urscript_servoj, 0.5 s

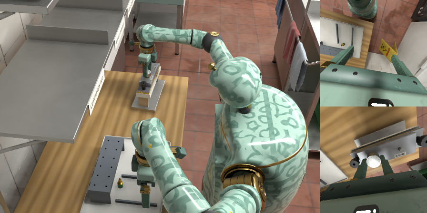R joints 93 79 -83 83 127 -114 -126, 437 -553 179, 0 0 -100, -21 -98 0, 38. L joints 158 53 -121 126 164 -108 98, 322 230 352, 0 1 -100, 0 100 1, 110. Torso joints 353. Base. Camera 233 870 1221, 7 -75 -66, -99 -11 2
servoj([1.6234, 1.3754, -1.4557, 1.4400, 2.2101, -1.9938, -2.2060]) # right
rq_move(167) # right
servoj([2.7528, 0.9254, -2.1058, 2.2050, 2.8660, -1.8855, 1.7033]) # left
rq_move(0) # left
set_torso([0.353])
set_base([0.000, 0.000, 0.0000])

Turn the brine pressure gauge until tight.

servoj([1.7259, 1.3777, -1.5777, 1.4424, 2.2181, -1.9670, -1.1501]) # right
rq_move(190) # right
servoj([2.7559, 0.9241, -2.1052, 2.2031, 2.8703, -1.8880, 1.7040]) # left
set_torso([0.352])
set_base([0.000, 0.000, -0.0001])
